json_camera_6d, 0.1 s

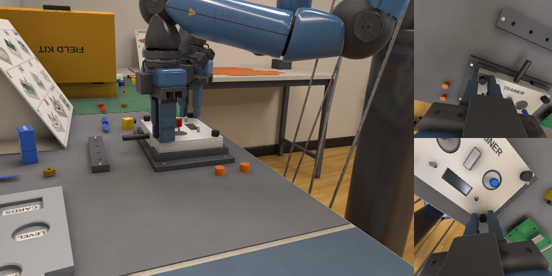R -40 -64 788, -3 95 30, -96 -12 27, 22. L -82 -9 613, -3 95 30, -52 -27 81, 22. Base. Camera 238, 3 -95 -30
{"right": {"position": [-0.040, -0.064, 0.788], "rotation": [-0.293, 0.281, -0.914, -0.956, -0.116, 0.270], "gripper": 0.022}, "left": {"position": [-0.082, -0.009, 0.613], "rotation": [-0.855, 0.134, -0.500, -0.517, -0.270, 0.812], "gripper": 0.022}, "base": [0.000, 0.000, 0.000]}

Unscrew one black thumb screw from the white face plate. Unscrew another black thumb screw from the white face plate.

{"right": {"position": [-0.041, -0.063, 0.788], "rotation": [-0.695, 0.199, -0.691, -0.719, -0.230, 0.656], "gripper": 0.022}, "left": {"position": [-0.081, -0.009, 0.613], "rotation": [-0.997, -0.003, -0.077, -0.072, -0.302, 0.951], "gripper": 0.022}, "base": [0.000, 0.000, 0.000]}
